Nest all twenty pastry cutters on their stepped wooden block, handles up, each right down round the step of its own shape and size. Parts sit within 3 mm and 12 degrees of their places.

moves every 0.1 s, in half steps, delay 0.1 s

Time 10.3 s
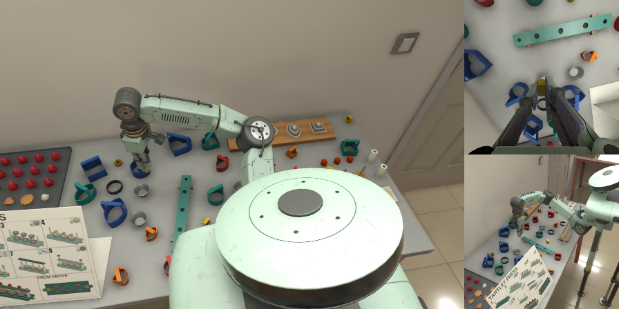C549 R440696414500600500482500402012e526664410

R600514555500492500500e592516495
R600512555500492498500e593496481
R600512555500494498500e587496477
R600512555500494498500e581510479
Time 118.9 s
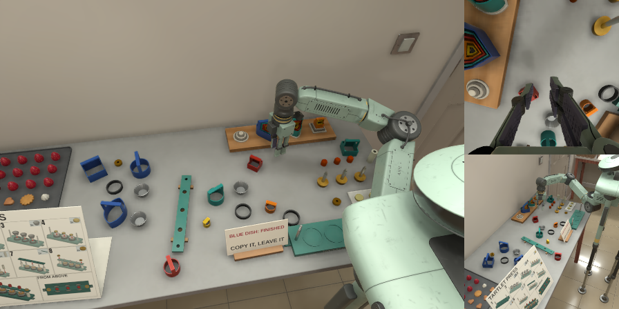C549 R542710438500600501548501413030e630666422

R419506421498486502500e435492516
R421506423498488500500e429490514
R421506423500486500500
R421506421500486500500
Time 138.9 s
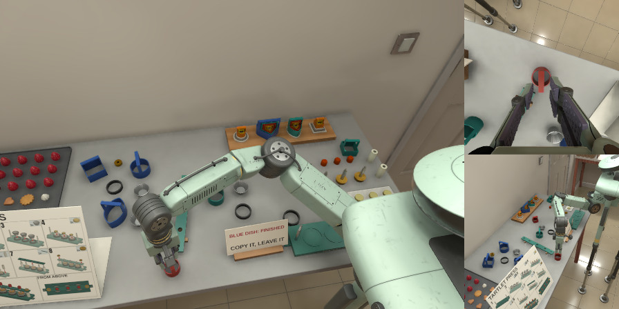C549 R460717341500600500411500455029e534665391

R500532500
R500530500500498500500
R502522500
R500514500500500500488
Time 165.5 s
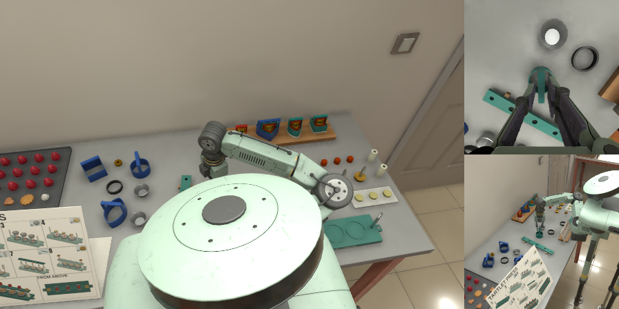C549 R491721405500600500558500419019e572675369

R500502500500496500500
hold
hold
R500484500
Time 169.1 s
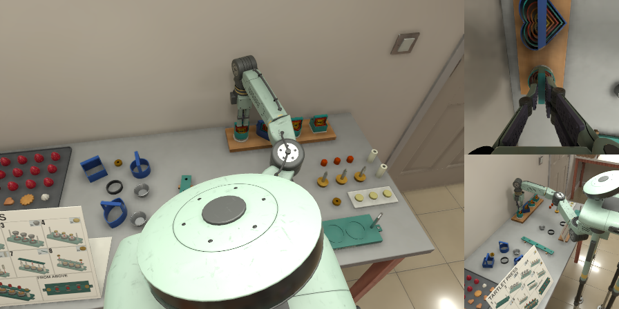C549 R515713479500600500517500402012e545672396

R500510500
R500504500500500500497
hold
hold
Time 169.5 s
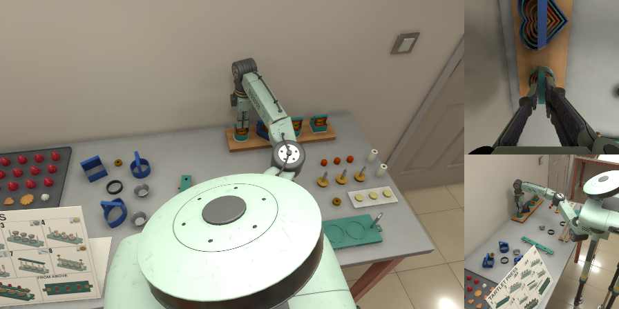C549 R515714479500600500517500402012e545673396

hold
hold
hold
R500500500500500500510
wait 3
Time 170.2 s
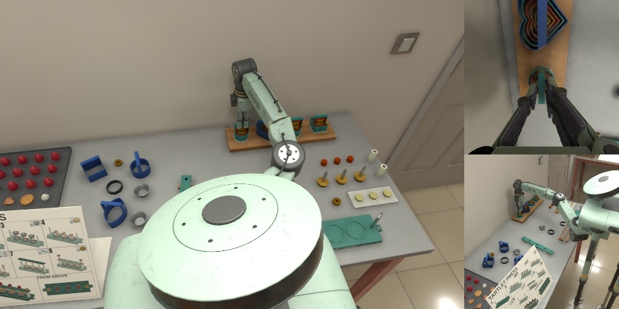C549 R515714479500600500517500402022e545673396

hold
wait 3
R498486500500500500508
R494470498500502500500
R478458491500510500500
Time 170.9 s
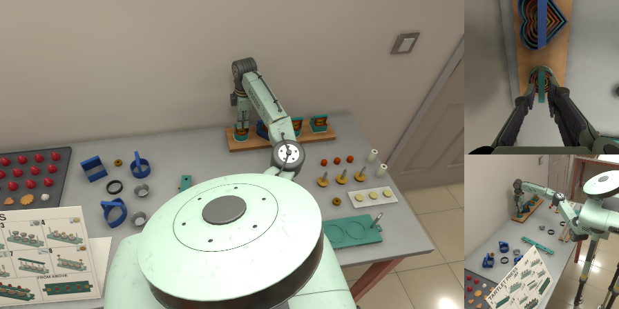C549 R515711479500600500517500401025e544672397

R459456483500520500500
R435466472500528500500e490474496
R419482465500534500500e492478496
R413494463500536500500e490486502
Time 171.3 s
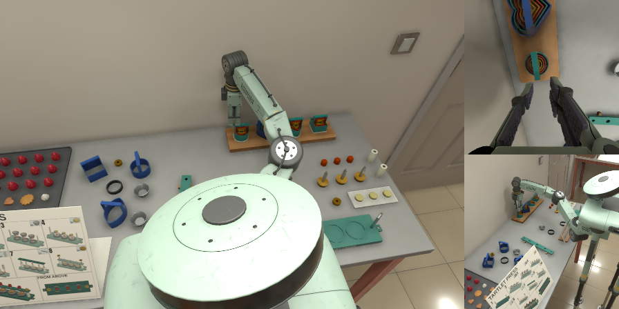C549 R503704473501600500498500400030e542667396

R407500461500538500500e486490506
R409504461500538502500e482490509
R409504461500538502500e480492509
R409502463498538502500e472488511
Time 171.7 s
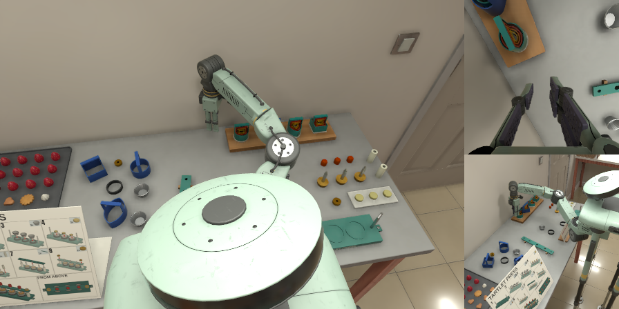C549 R483705465500600501471501404030e539665397

R409502463498536500500e466486513
R409504461500536500500e466486513
R409504461500538502500e464488513
R407502461500538502500e458488513
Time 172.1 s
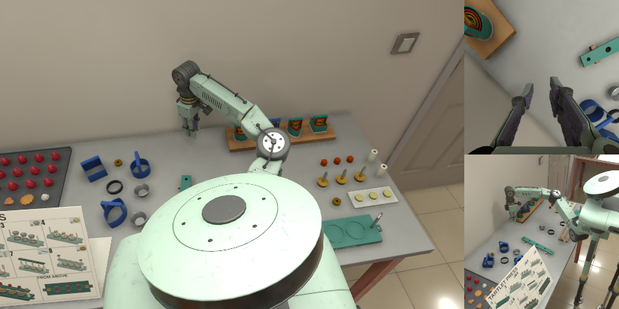C549 R464705457500600500447500415030e532662400

R407502461500538500500e454486512
R407502461500538500500e450486512
R411504463500538502500
R409504463500538502500e445510520
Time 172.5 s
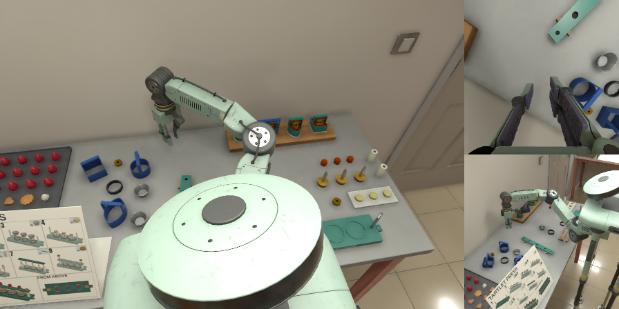C549 R445706448500600500425501433030e521660402

R409504463500538502500e441512522
R413504463500536500500e437502516
R419506465500534500500e442494508
R429510470500530502500e448496506
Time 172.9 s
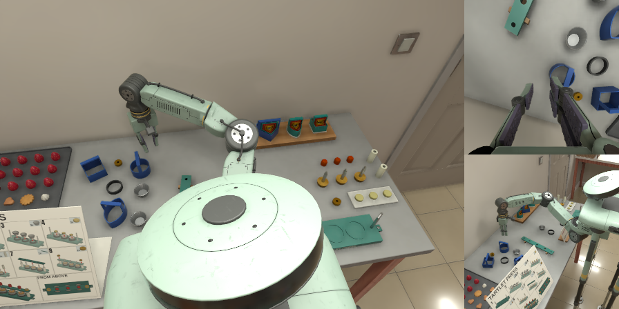C549 R426707440501600500411501455030e508660405

R445514478500524502500e462500505
R463516485500518502500e474502503
R480514491500510500500
R492510496500504500500
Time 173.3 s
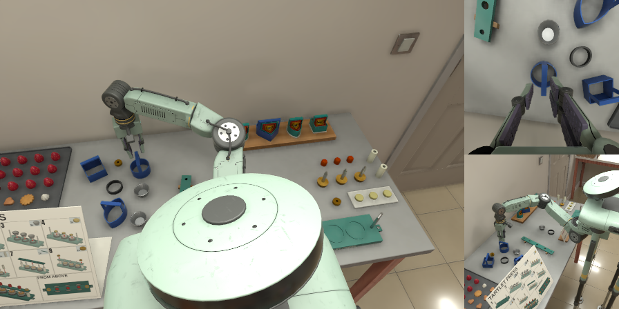C549 R418710437500600500405500468030e502660406

hold
hold
hold
R500514500500502500492
R500526500
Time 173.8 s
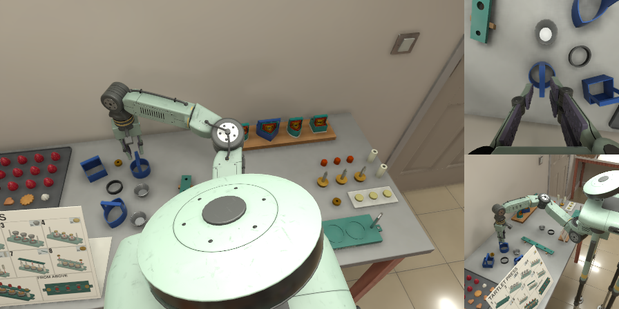C549 R418711437500600500405500468030e502661406

R500532500
R500526500
R500520500
R500514500500500500488
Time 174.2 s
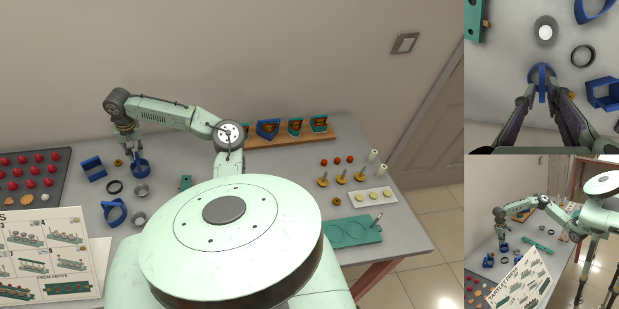C549 R418717437500600500405500469022e503664407

R500506500500498500500
R500502500500496500500
hold
hold
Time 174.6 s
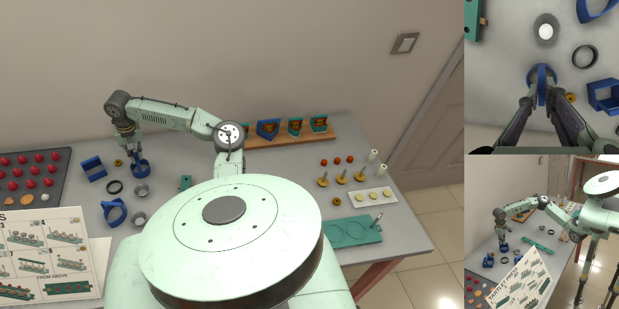C549 R417718436500600500405500467012e503665408

R500484500
R502466500e498480492
R504440500e496470488
R510424504500496500500e498468486
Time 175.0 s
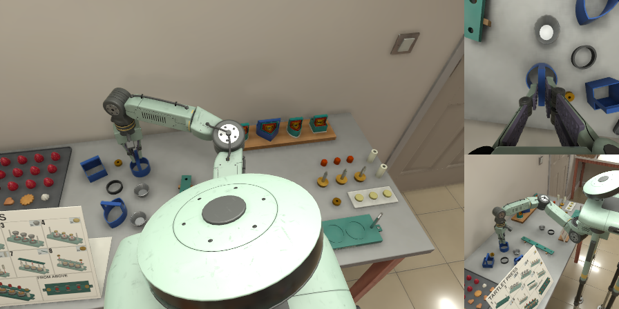C549 R418713437500600500405500467012e502661406

R526412513500482500500e506468486
R547418520500468500500e520474487
R571434528500462500500e540484487
R587460537500460500500e552496490
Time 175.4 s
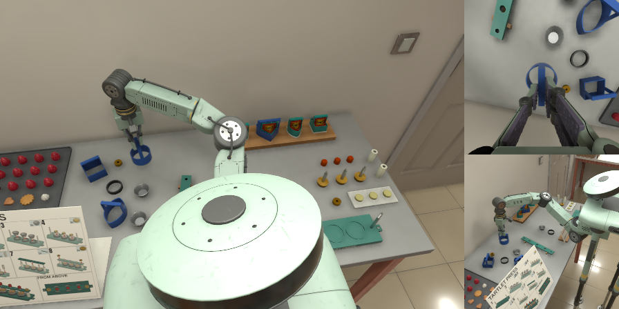C549 R425696440500600500412500453012e507656403

R597480541500460500500e562506492
R601490543500460500500e564512492
R601494543500462498500e558514492
R601496543500462498500e552514492
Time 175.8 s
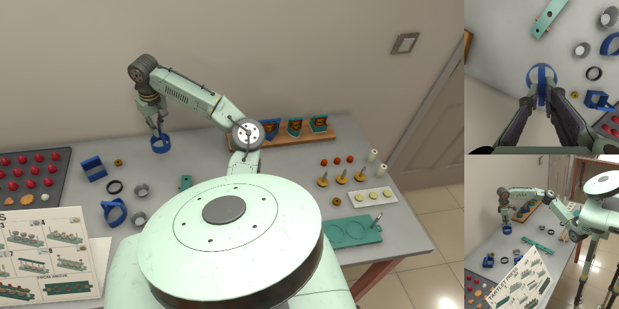C549 R445692448499600500429500430012e520658402

R601496543500460498500e550514490
R601496541500460500500e546512490
R599496541500462500500e542512487
R601496541500460498500e536510489
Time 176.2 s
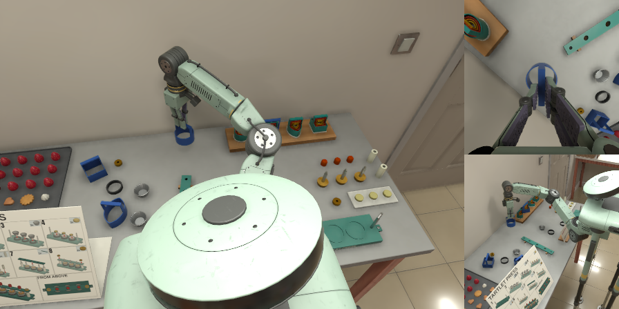C549 R466691457499600500451500413012e530661400

R601494543500460498500e532510487
R599494541500460500500e526508491
R601496543500460500500e522508491
R599496543502460500500e516506495
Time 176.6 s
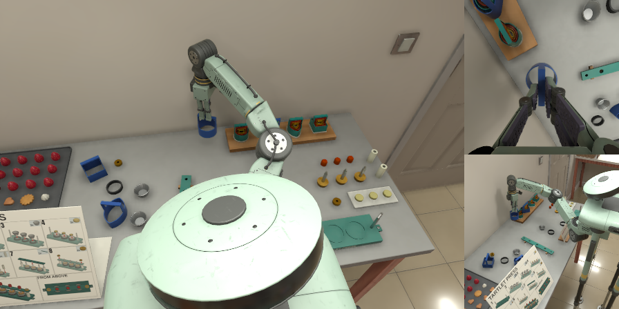C549 R487690466499600500477499403012e536663398

R599496541502462498500e510504496
R595498539502462498500e506502498
R581502535500468498500
R563508528500474498500
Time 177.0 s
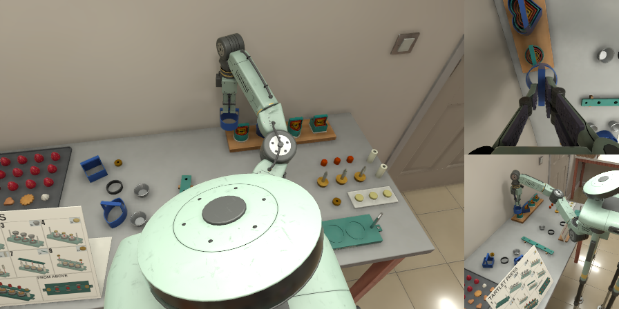C549 R507689475499600500505500400012e537663398

R541514519502480498500
R522516511502488500500
R508510504502494500500
hold
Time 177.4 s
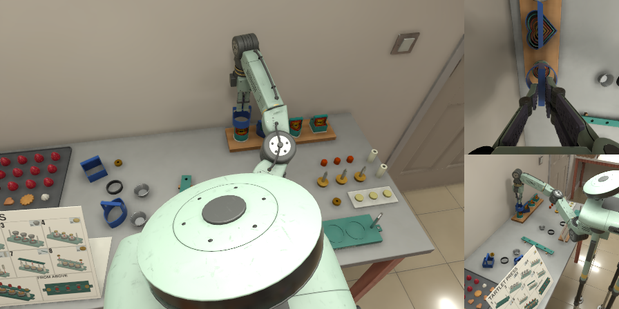C549 R515692479499600500517500401012e538665398

R500498500500500498500
hold
hold
R498516500
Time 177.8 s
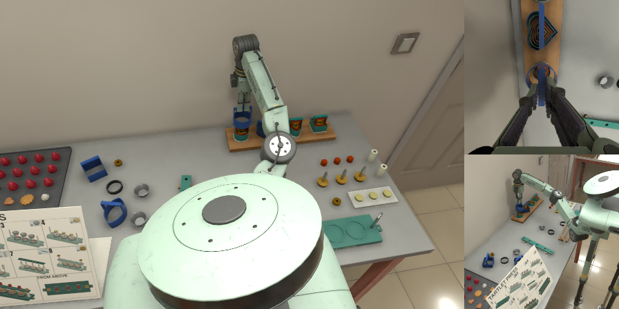C549 R515692479500600500517500401012e537665398

R498534500
R500548500
R502552500e524526493
R500548500e520520495
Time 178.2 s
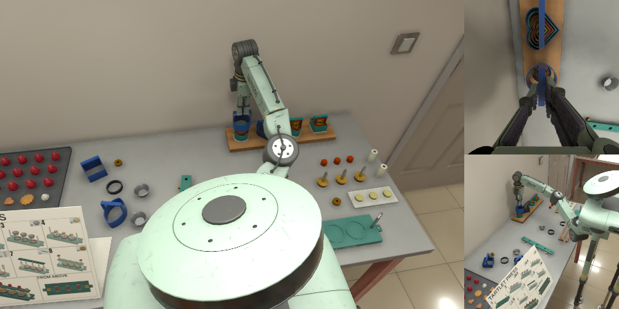C549 R515699479500600500517500401012e541670398

R500544500e516520497
R500538500e512516498
R500532500e510516498
R500524500
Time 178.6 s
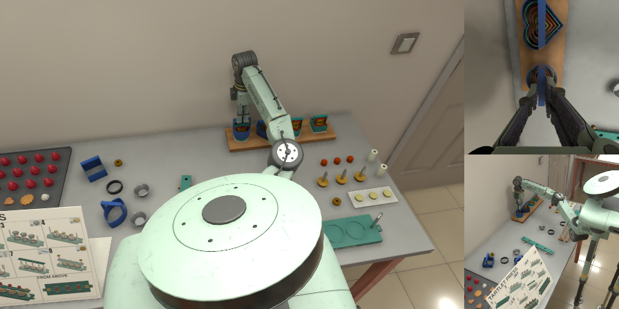C549 R515708479500600500517500401012e544674397

R500520500
R500514500
R500508500
R500504500
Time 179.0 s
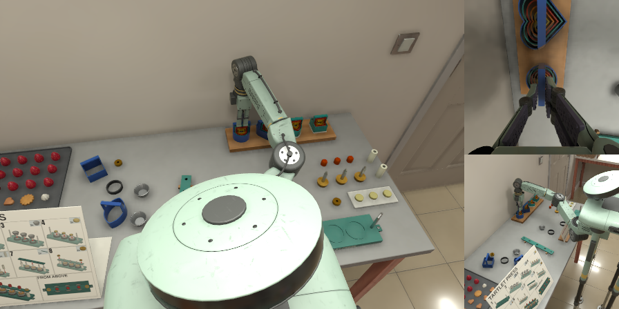C549 R515712479500600500517500401012e545675397

hold
hold
R500500500500500500510
hold
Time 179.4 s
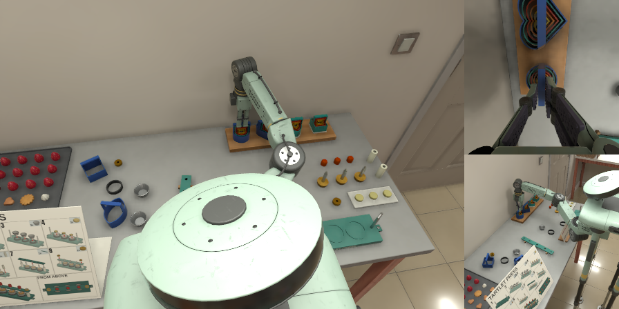C549 R515712479500600500517500401012e545676397

hold
hold
hold
hold
R498484500500500500508
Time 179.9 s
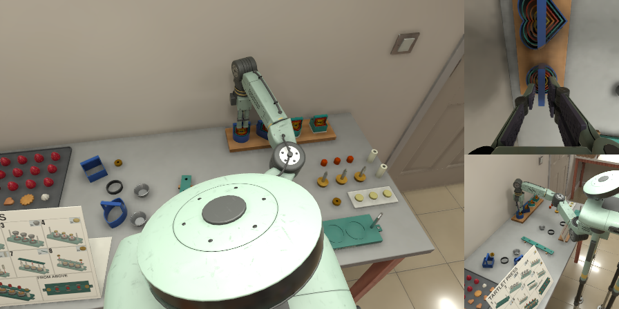C549 R515712479500600500517500401022e545676397

R494468498
R472456491500498500500
R447456482500494500500
R419468475500492500500e480480505
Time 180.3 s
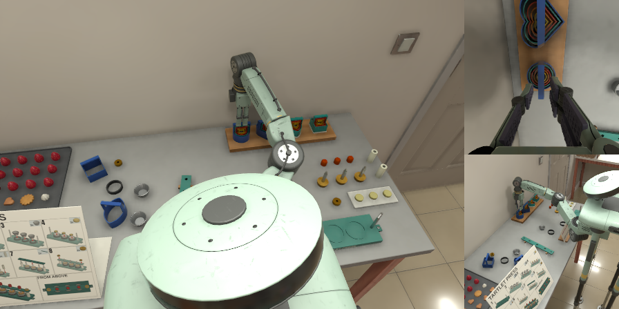C549 R511706478500600500518500402030e543672398

R401484471500492500500e478486507
R393496466500490500500e476494513
R391502466500490500500e471498515
R391506466498490500500e465498517
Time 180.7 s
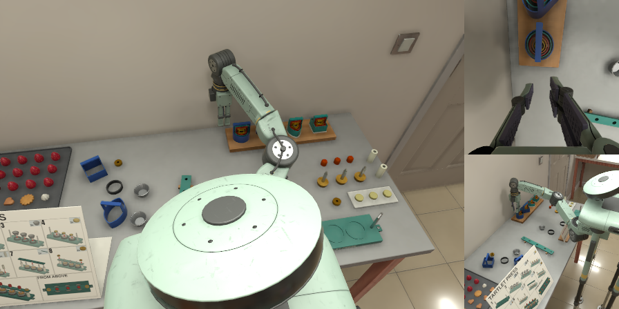C549 R491703471500600501525501403030e537670400

R391506466498490502500e459500521
R391504466500490502500e457500521
R391504466500492502500e451500520
R389504466500490500500e443496520
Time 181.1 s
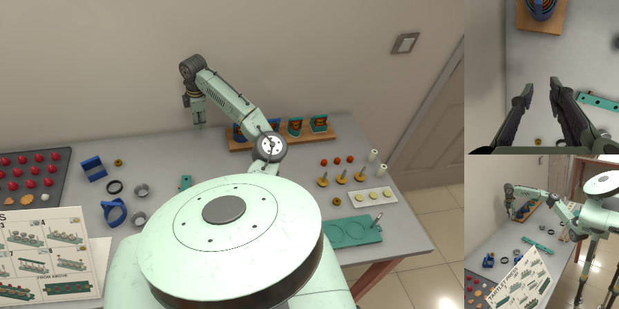C549 R468704464500600501531500405030e528670404

R389504466500490500500
R393504468500490500500
R393504466500490502500e431500518
R393504466500490502500e429496514
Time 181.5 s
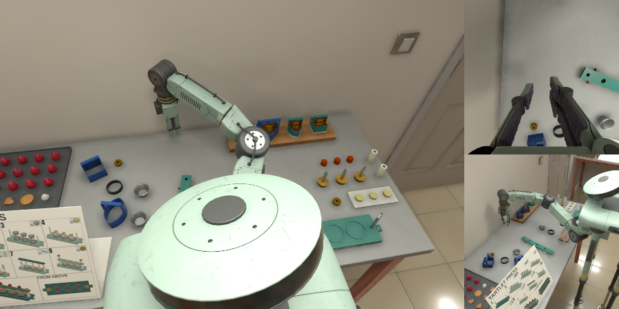C549 R445705456501600500538500408030e514670408

R393502466500492500500e424494509
R389504466500492500500e414498509
R391504468500490502500e414500505
R391504466500490502500e412504501
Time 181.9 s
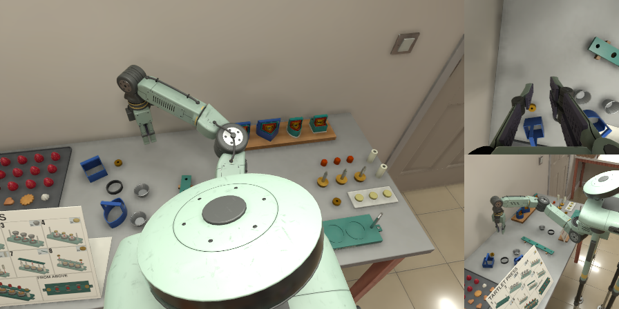C549 R422705449500600500544500410030e497669409

R393504466500490500500e406502495
R389504466500490500500e404502487
R389504466502490502500e403500483
R395506468502492502500e405500477
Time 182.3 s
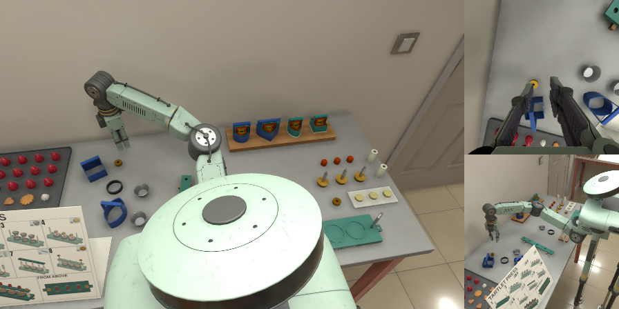C549 R399706442500600500550499414030e476669407

R401506471500492500500
R413510473500492500500
R427514477502492502500
R454516486502496502500
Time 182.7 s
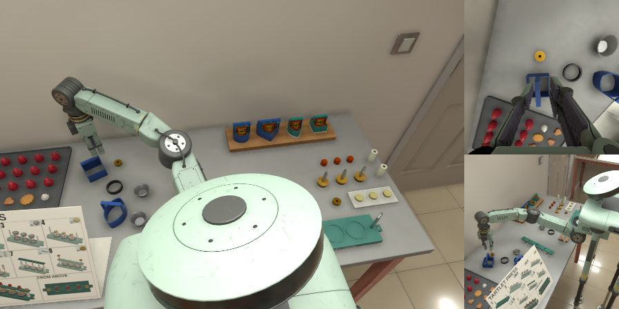C549 R379708435501600500555499417030e457671400

R476516493
R490512498500498500500
hold
hold
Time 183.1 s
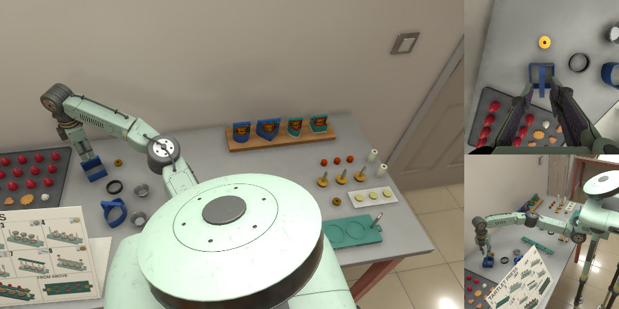C549 R375711434500600500557500418030e454672399

hold
R500512500500502500492
R500526500
R500532500
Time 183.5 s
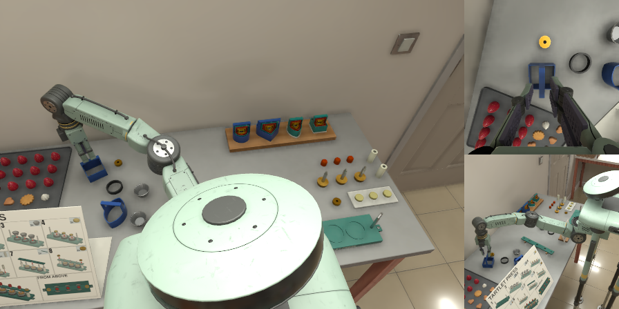C549 R374713434500600500556500417027e455674400

R500528500e512510506
R500520500e510506504
R500512500500500502488e508502504
R500506500500498500500
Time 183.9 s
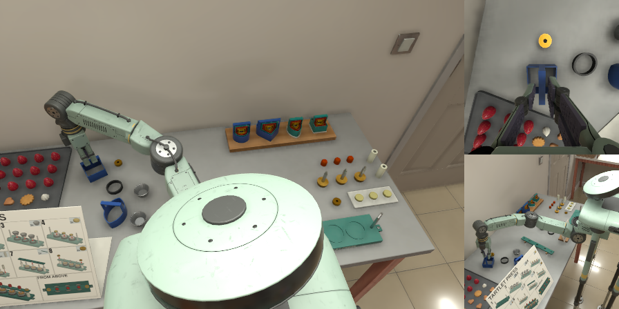C549 R375718434500600500556500417019e457675401

R500502500500496500500
hold
hold
R500484500
